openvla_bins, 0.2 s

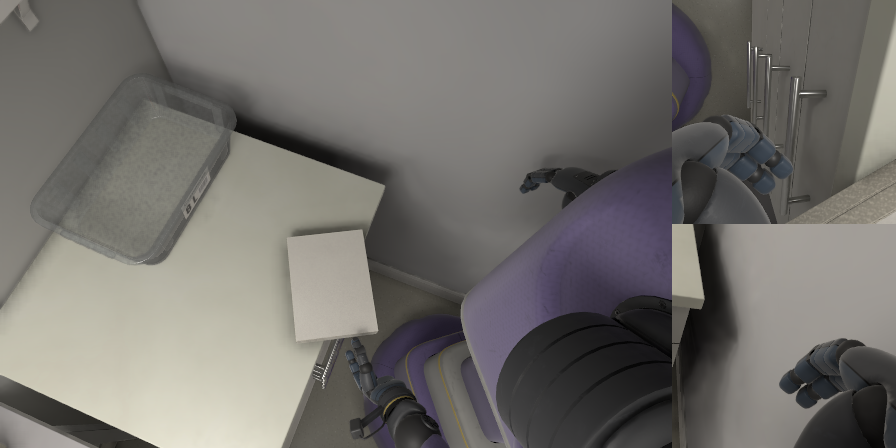R 370 -27 811, -7 50 86, -39 -81 44, 83, tips 17 -11 104, 26 92 107, 7 92 107. L 37 233 851, -40 -81 43, 0 -47 -88, 66, tips 17 1 105, 26 -81 107, 7 -81 107. Camera 1793, 2 -38 -92

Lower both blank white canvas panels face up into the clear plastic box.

128 128 128 128 128 128 255 128 128 128 128 128 128 128 128 128 125 120 131 128 128 128 170 128 123 128 128 132 128 128 132 128
